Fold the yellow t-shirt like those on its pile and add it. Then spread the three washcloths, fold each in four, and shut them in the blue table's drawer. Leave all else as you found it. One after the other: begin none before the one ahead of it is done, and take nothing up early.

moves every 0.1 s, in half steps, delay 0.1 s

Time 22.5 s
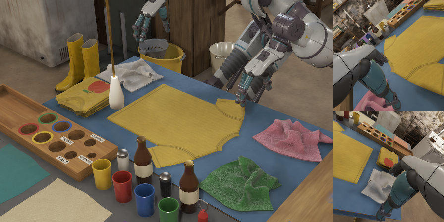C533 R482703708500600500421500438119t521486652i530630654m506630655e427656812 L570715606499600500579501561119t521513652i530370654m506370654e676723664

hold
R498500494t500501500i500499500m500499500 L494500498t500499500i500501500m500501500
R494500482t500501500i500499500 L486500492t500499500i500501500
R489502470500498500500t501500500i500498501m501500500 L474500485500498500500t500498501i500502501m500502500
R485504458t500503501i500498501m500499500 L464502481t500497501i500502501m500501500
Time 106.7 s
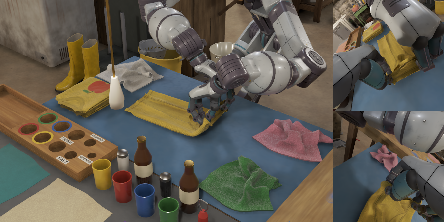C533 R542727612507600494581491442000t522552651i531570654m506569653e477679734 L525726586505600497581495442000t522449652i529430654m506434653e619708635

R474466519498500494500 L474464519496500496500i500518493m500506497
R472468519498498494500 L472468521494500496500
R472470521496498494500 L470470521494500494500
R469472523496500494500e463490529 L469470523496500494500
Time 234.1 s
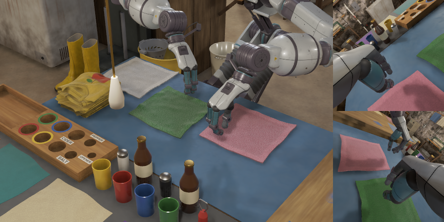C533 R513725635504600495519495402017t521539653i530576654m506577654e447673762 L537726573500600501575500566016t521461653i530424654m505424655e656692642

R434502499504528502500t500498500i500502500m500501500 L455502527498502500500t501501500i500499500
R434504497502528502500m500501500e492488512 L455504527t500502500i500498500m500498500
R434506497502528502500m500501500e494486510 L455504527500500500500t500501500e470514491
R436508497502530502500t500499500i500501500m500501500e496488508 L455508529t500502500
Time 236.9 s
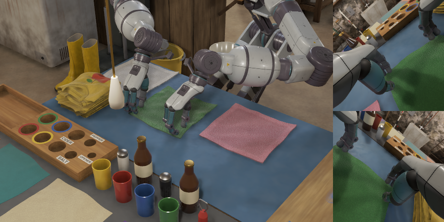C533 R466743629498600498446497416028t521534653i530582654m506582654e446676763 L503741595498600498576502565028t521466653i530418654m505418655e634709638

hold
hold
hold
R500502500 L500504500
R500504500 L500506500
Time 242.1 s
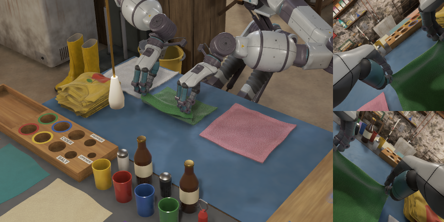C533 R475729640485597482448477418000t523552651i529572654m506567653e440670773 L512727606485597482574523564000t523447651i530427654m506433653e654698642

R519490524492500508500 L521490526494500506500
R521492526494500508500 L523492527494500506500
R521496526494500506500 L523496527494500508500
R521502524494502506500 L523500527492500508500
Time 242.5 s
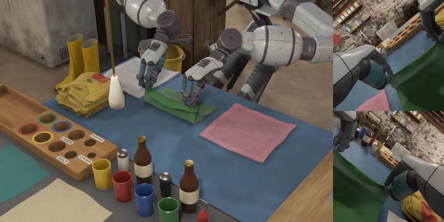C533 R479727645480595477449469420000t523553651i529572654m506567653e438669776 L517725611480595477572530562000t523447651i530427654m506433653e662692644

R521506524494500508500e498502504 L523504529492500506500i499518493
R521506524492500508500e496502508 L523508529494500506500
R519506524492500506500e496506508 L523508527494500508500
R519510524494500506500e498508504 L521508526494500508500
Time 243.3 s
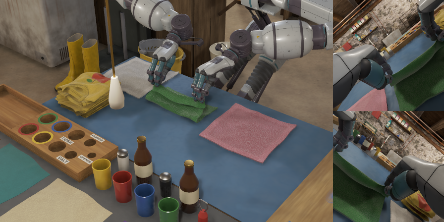C533 R487731656470589465453455424000t523553651i529572654m506567653e437674778 L525729622471589465568545558000t523447651i530427655m506433653e674675650

R514526516494500508500e502518496 L516528518492502508500
R512528512494500508500e502518496 L512528514492502508500
R510528510492500508500e504520494 L510530512492500506500
R506528508494500506500e502522498 L508528508494500506500
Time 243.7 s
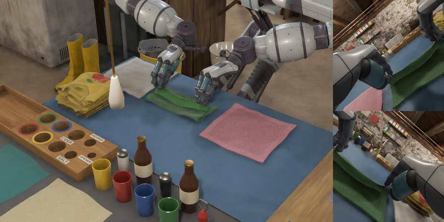C533 R489737658465585460456448427000t523553651i529572654m506567653e437678778 L528735625466585460566552554000t523447651i530427655m506433653e675673651

R504522506496500504500e502520498 L506524508496500504500
R504516504496500504500e502512496 L504516504496500504500
R502508502 L502510502
hold
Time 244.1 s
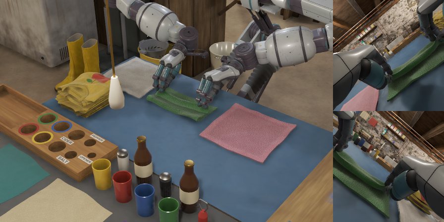C533 R490740659463583458457445429000t523553651i529572654m506567653e437681777 L529739626463583458565555553000t523447651i530427655m506433653e675674651

hold
hold
R500500500502502498500t501517493i500484494 L500500500502498498500t501484494i499517494m500505498
R500500500502502496500t501515495i500485495m500495498 Lt501486494i499516494m500504498
R500498500504502494500t500509497i500489496m500497499 L498498498506498496500t500491497i500512496m500502499
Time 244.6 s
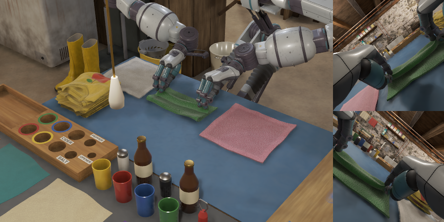C533 R490740659464584459456446429000t523553651i530572654m506567653e438681777 L529739626464584458565554554000t523447651i530427655m506433653e675674651

R498496498506502494500t499499500i500495498m500502500 L498496498508498494500t499502500i500506498m500498500
R498494498508502492500t498489502i500502500m500507501 L498492498508498492500t499511502i500499499m500493501
R498492498508502490500t498491502i500499500m500505501 L500492498508498492500t498510502i500501499m500495501
R496490498508502490500t499488502i500504500m500507501e498488504 L500490498510498494500t499512502i500495500m500493501
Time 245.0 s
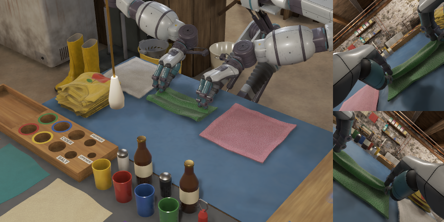C533 R490740659468587463452452427004t522547652i530572654m505571654e437680777 L528738626469587462566548557004t522453652i530429654m506428654e675674651

R498490498508502490500t500496501i500502501m500502501e500482500 L498490498510498494500t500505501i500497501m500497501
R498488498508502490500t500495500i500505500m500505500 L498488498512498492500t500505500i500494500m500495500
R498486498510502488500t500499500i500502500m500501500 L496486496514496488500t500501500i500498500m500499500
R494480494514504484500t500498500i500502500m500502500 L494482492516496486500t500502500i500498500m500498500
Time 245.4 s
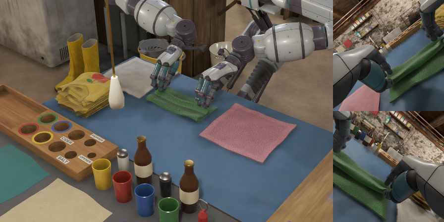C533 R489738659474592470448460425016t521540653i530576655m505576654e437677778 L529736626474592470567540563017t521461653i530424654m506423654e674676650

R490478490518506482500t501500500 L490478490518496484500t500499500i500500501m500501500
R488474486518504480500e504474492 L488474486520496482500t500499500
R488472486516504482500t500501500i500499500m500499500 L486474486518496484500
R488476488514504486500 L488478488514496488500i500501500
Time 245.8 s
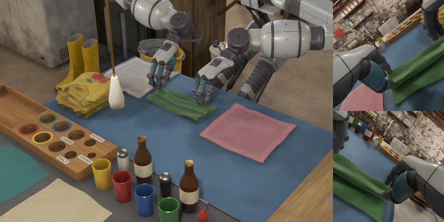C533 R488733657485597483441477422017t522539653i530577655m505577655e438672776 L527731624485597483569522569017t521461653i530423655m506423654e668685647

R490482492510502490500 L492482492510496490500
R496490496504500494500 L496492496506498494500
hold
hold
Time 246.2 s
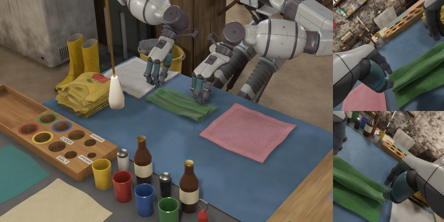C533 R487730656491599489439486422016t521540653i530576655m505576654e438671776 L526729623491599489568514572017t521460653i530423655m506424654e664689645

L500498500
R500502498i500499500 L498500498t500499500i500502500m500501500e496492498
R496506492504500496500t500501500m500499500 L492504494504500496500t500497499i500503499e484508494
R492510484508500492500t500502500i500498500m500498500 L484508490508500492500t500499500i500502500e470532489
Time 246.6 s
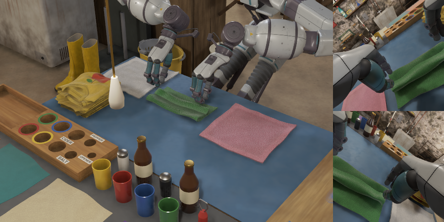C533 R487730656491599489439486422015t521540653i530576655m505576654e438671775 L525729623491599490568513572015t521460653i530424655m506424654e663689645

R491516476512500490500t500503499i500498499m500499499 L478518486512500488500i500501500
R491522472516500486500t501509498i500494498m500497499 L474522485512500486500t501494498i500505498m500502499
R491524476516500486500t500502500i500497500m500497500 L476524487514502486500t500500501i500502500m500501500
R492524482512500488500t500502499i500499500m501500500e510508482 L480524492512502488500t500497500i500502500m500504500
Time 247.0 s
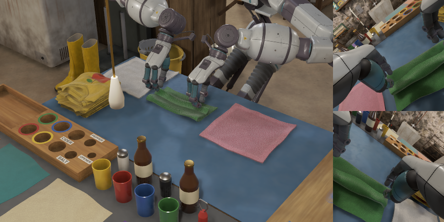C533 R485734651500600500438500421006t522545652i530571654m505573654e441674771 L521732620500600499569501572009t522456652i530428654m506425654e652699641

R494528488508500492500t501510497i500493498m501497499 L488526494508500492500t499499501
R496528492t499500501i500499501m500498501 L492528496t500493498i500504499m500502499
R500528496t500503499i500497499m500498499 L496526498t501485495i500510497m500504498
R500522498t499494502i500503501m500501501 L498522498t500501500i500499500m500500501
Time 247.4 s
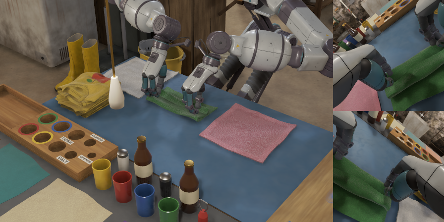C533 R484740649504600506438507421000t522549652i530569654m506571654e442677769 L519738619505600505569493572003t522453652i530431654m506429654e648703641

Rt499497501m500500501 L500512500t500497499i500502499m500502500
Rm500500501 Lt501491497i499506498m500503499
R500500500t500502500i500499500 Li500507498
Rt501508498i500495499m500498499 Lt501495499i500503499m500501499
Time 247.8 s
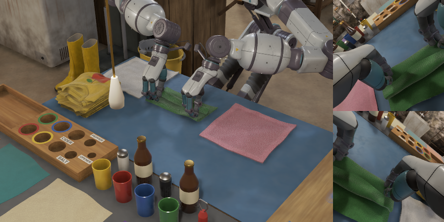C533 R484742649504600505439507421005t521545653i530570654m506571655e442677769 L519740619504600504569494572000t522448650i530433653m506432653e649704641

Rm500498499 Lt500508503i500496502m500497502
R500502500t500497501i500502501m500501500 L500502500
L500504500i500497501
R500500500 L500500500
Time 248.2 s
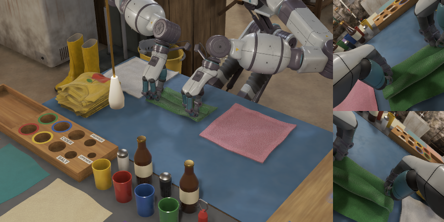C533 R484742649504600505439507421000t522549652i530568654m506570654e442678769 L519741619504600504569494572003t521453653i530430655m506430654e649704641

hold
hold
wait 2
Rt500499500i500501500 Lt500501500i500499500m500499500
R502502502t500497500i500503500m500502500 L502502502t500503500i500497500m500497500
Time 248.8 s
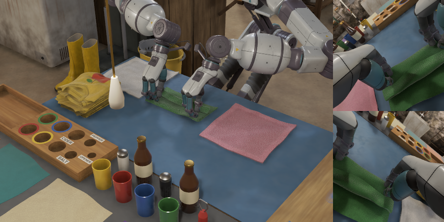C533 R484742649504600505438507421005t521545653i530570655m506571654e442678769 L519740619504600504569494572005t521455653i530429655m506429654e649704641

R504504504498500502500t500499500i500501500m500501500 L504504504t500501500i500499500m500499500
R504504506t500496500i500504500m500504500 L504504504t500504500i500496500m500496500
R504504506t500499500i500501500m500501500 L504504504500500502500t500501500i500499500m500499500
R504506504t500496500i500505500m500504500 L506504504t500505500i500496500m500495500
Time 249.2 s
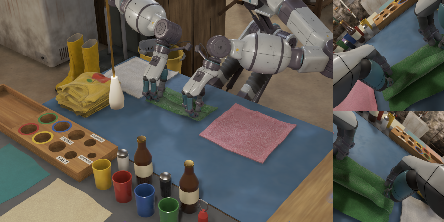C533 R485743650503600504438505421011t521542653i530573655m506574654e442678769 L519741620504600504569494572011t521458653i530426654m506426654e650703641

R504506504t500499500i500502500m500502500 L506506504t500502500i500499500m500498500
R504506506t500495500i500506500m500505501 L504506506t500506500i500495500m500495500
R504504506t500497500i500503500m499503501 L504504506t500503500i500498500m500497500
R504504504t500493500i500506500m499506501 L504504504t500507500i500494500m500494500
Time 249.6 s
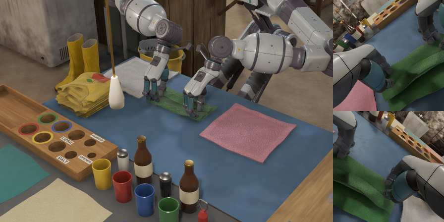C533 R486743651503600504438505421017t521540653i530578654m506578655e442678770 L520742621503600504569495572018t521461653i530423654m506422654e652702642

R504504504t500495500i500504500m500504500 L504504504i500496500
R504504504t500492500i500507500m500507500 L504504504t500509500i500493500m500493501
R502504506i500505500m500505500 L506504504
R502506506t500492500i500507500m500507500 L506504504500500500500t500509500i500492500m500492501
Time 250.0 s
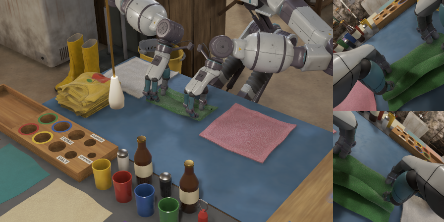C533 R487743652503600504438505421030t521533653i530583654m506583654e441679770 L521742622503600504569495572031t521468653i530417654m506417654e653702642

R502504504t500493500i500506500m500506500 L504504504m501493501
R504504504t500491500i500509500m500509500 L504504502t500509500i500491500m501490500
R502504504t500492500 L504504502i500492500
R502506504500500500500t500491500i500510500m500510501 L504506504t500509500i499489500m500489500
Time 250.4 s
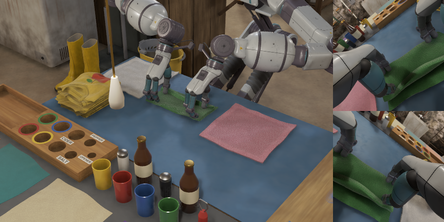C533 R488743653503600504439505421046t522524653i530591654m506591653e441679771 L522742623503600504569495572047t522476653i530409654m507409654e654701642

R502506504t500492500i500509500m500509501 L502506504t500508500i499491500m499490501
R502504504t500491500i500511500m500511501 L502504502500500500500t500510500i500489500m499488501
R502504504t500492500i500509501m500510501 L504504502t500509500i500491500
R502506504500500500500t500490499i500511500m500511500 L504506502t500509500i500490500m500490500
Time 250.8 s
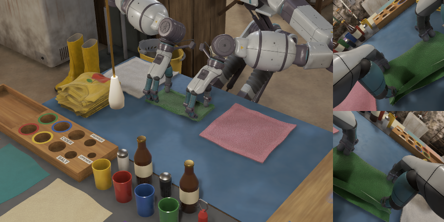C533 R488743654503600503438504421062t521517653i530600654m506599654e441679771 L523742624503600503569496572067t522486653i529398654m506399654e655700643

R502506504t500491499m500509500 L504506502500500500500t500503500i500492500m500491500
R502506504t500492499i500507499m500509500 L504506504t500499500i500493500m500492500
R502506502t500496501i500507500m500509501 L504504504t500499501i500494500m500492501
R502504502500500500500t500501501 L502504502
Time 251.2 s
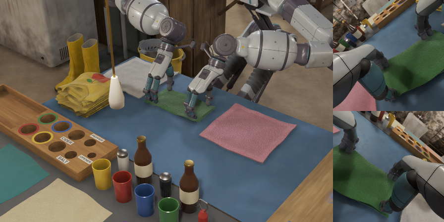C533 R489743655502600503439504421081t521507652i530609654m506608654e441679772 L524742625503600502569496572077t522488653i529391654m506391654e657699643

R502504504t500503501i500503500m500507500 L502506502t500502500i501496500m500495501
R502506504t500501501i500497501m500499501 L504506502t500503500m500496501
R502506504m500496500 L504506504502500500500t500504500i501497501m500495501
R504500504 L504506504t500504500
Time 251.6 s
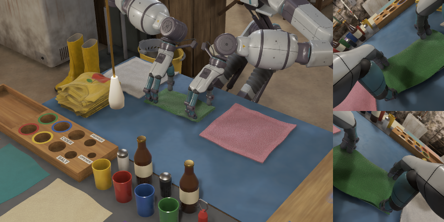C533 R490743656502600502439503421081t521509653i530611655m506611654e440679772 L525742626502600502569497572084t521491653i530387654m506387654e658698643

R504496504t500497500i500499500m500499500 L504506504t500504500i500498500
R504500504t500495500i500503500m500503501 L504506504t500504500i500497500m500496500
R504504504500500500500t500497500i500502500m500502501 L504504504t500504500m500496500
R504504504t500495500i500505500m500505500 L504504504500500500500t500505500i500497500m500496500
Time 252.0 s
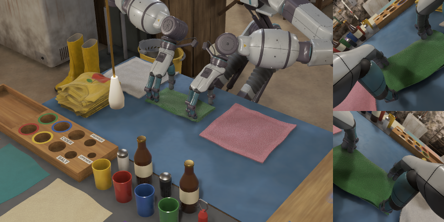C533 R491743657502600502439503421086t521505654i530611655m506611655e440679773 L526742627502600502569497572092t521495653i530383655m506383654e659697644

R504504504t500497500i500503500 L504506504
R504504504t500494500i500506500m500507500 L504506504t500505500i500497500m500496500
R502504504t500497500m500505500 L504504504
R502504504t500495500i500507500m500508500 L504504504t500505500i501496500m500496501
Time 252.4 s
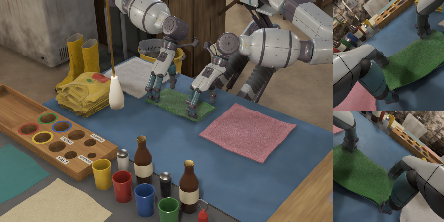C533 R492743658502600502439503421097t521500654i530617655m506617655e440679773 L527742628501600501569498572102t521501653i530379654m506378654e660695644

R502504504t500496499i500507499m500508499 L504504504
R502504502 Li501499500
Rt500498500m500504500 Li500501500
R498504498 Lm500502500
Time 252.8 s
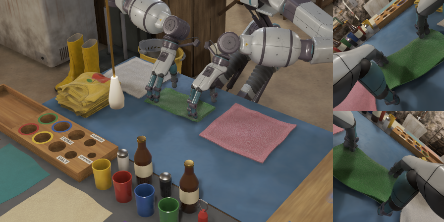C533 R492743659502600502439503421107t521496653i530624654m506624654e440680773 L527742628501600501569498572108t521504653i530377654m506376655e661695644

Ri501500500 Li500502500
R498502498t501501500i500498500m500499500 L500504500t500499500i500502500m500500499
R498488498500498500500i500497501 L502490498i500503500m500504500
R500472498498494502500t500507501i500493502m500497501 L502472498t500496501i500504501m500502501
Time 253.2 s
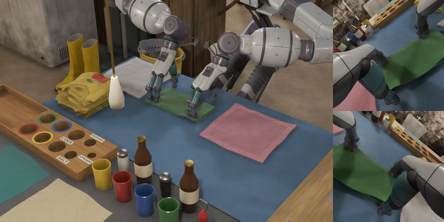C533 R492742658501600502439502421106t521496653i530622654m506623654e440679773 L527741628501600501569498572106t521504653i530379654m506377654e661695644

R502462498498490502500t500502500i500495501m500496501 L504462496500500500500t500499500m500502501
R504462498498486502500t500503500i500496500m500494501 L506460494t500497500i500504500m500503500
R506468494498478500500t500502499m500495500e494478512 L512466486500502502500i500504500m500504500
R510476490500472500500t500503500i500498500m500496500 L516474478t500497500i500504500m500504500
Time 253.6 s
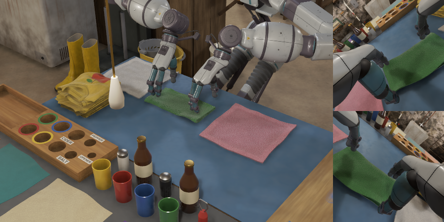C533 R493735658500600500448500414096t522500653i530616655m506618655e439675775 L529733627501600501570499572098t521501654i530384655m506381655e662691644

R514478486500470500500t500504500i500497500m500496500 L521480468500502500500t500496500i500504500m500505500
R518484482500470498500t500504500i500497500m500495500 L525484463i500504500
R518484480500470498500t500504500i500497500 L527484457t500497500i500504500m500505500
R520486478498468500500t500504500i500497500m500495500 L529484455500502500500t500497500i500504500m500505500
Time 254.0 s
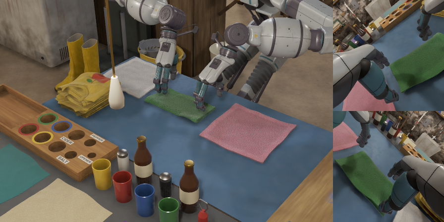C533 R496731655500600501466501406088t522505653i530613655m506613655e438674775 L533729620501600501570499571090t522497654i530388655m506385655e666686646

R523488476498468500500t500504500i500497500m500495500e504494492 L531486451t500497500i500504500m500505500
R525492475500470498500t500504500i500496500m500495500 L533490449t500496500i500504500m500505500
R525492475500470498500t500504500m500495500 L533492447i500504500m500505500
R525494475500470500500t500504500i500496500m500495500 L531494447500502500500t500496500i500504500m500505500
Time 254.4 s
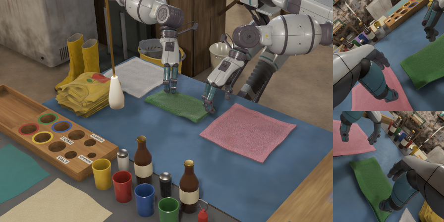C533 R502729649500600501492501400078t522510653i530609655m506607655e440673772 L541726608501600501571499570079t522493654i530394655m506392655e673675649

R525496475498470500500i500494500m500495500 L529496451t500493500i500504500m500505500
R525498475498470498500t500503500i500491500m500495500 L529498455t500496500i500505500m500505500
R525500477500470498500t500504500i500491500m500495500e512506480 L527500457500502500500t500494500i500505500m500505500
R523502476500470500500t500505500i500496500m500494500e515504476 L525500459i500505500m500505500
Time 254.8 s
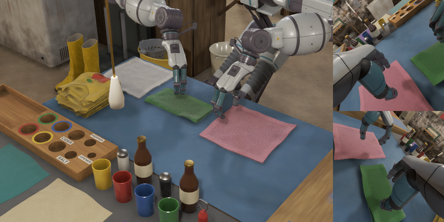C533 R507728644500600500515500401066t522513653i530600655m506600655e443675768 L548726598501600501572498569068t522487654i530399655m506398655e676670651

R525504475500468500500i500496500m500494500e517510474 L525500459t500493500i500505500m500505500
R525506475500468500500t500504500i500495500m500495500 L525500459500502500500t500496500i500505500m500505500
R525504475500470500500t500504500i500494500m500495500 L523500460t500497500i500505500m500506500
R525508475500470498500t500505500i500494500m500495500 L523502460500502500500t500496500i500505500m500505500
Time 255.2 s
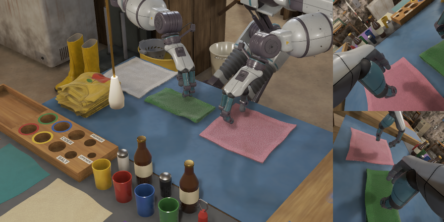C533 R512729639500600500535501406057t522518653i530595655m506594655e446676764 L553726590501600501573498568057t522482654i530405655m506404655e677668652

R527510473500470498500t500504500i500495500m500495500 L523502458i500506500m500506500
R527512473500470500500t500505500i500495500m500496500 L523502458498502500500t500495500i500506500m500506500
R529514473498470500500t500504500i500495500m500496500 L523502460t500495500i500505500m500506500
R529516473498470500500t500505500i500495500m500496500e533518463 L523500460500502500500t500494500i500505500m500505500
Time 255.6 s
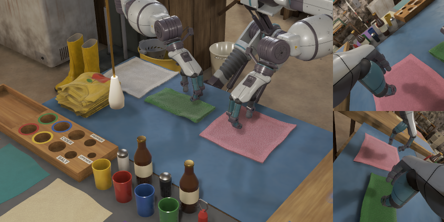C533 R519731633500600500558500419044t522524653i529588655m506588655e453683755 L558726581501600501574499567044t522477654i530413655m506412655e677667653

R527516473500472500500t500505500i500496500m500496500e535500461 L521500462500502500500t500495500i500504500m500504500
R527514475500474500500t500505500i500496500m500496500e535492461 L517500466500502500500t500495500i500504500m500504500
R520512480500478500500t500505500e529496471 L515500472500502500500t500495500
R514510486500484500500t500505500e522504478 L510500480t500497500m500501500
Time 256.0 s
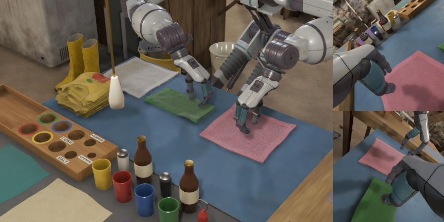C533 R524734627500600500573500431033t522529653i529583655m506583655e461683747 L562726573501600501575498566033t522470654i530417655m506417655e677668652

R508506492500492500500t500504499i500497499m500498499 L504500490t500493498i500505499m500503499
Rt500507499i500495499m500497499 Lt500497500i500501500m500500499
Rt499501500i501500500m499500500 L500500500i500499500
Ri500502500m500501500 Lm500499500
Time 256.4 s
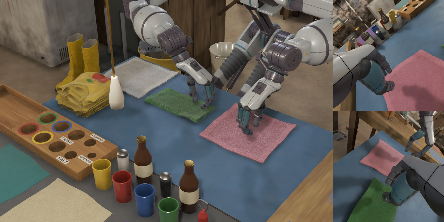C533 R525735626500600500575500434024t522535653i530579654m506581654e462684746 L563726572501600501575498566027t522466653i530419655m506418654e677668652

hold
R500508500
R502516500498500498500
R502522500
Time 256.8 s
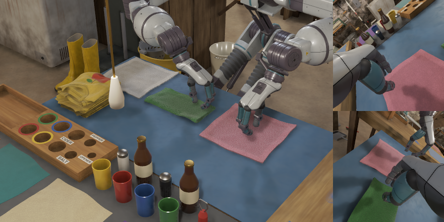C533 R526737626501600500575499434028t521534653i529582654m506582654e462685746 L563726572501600501575498566028t522466654i530418655m506418654e677668652

R502522500498498498500
R502522500
R504520500498500500500
R502514500
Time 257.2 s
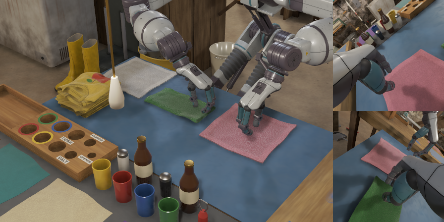C533 R526741626502600499576498435028t521534653i529582654m506582654e462688746 L563726572501600501575498566028t522466654i530418655m506418654e677668652

hold
hold
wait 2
R500504500
R500506500
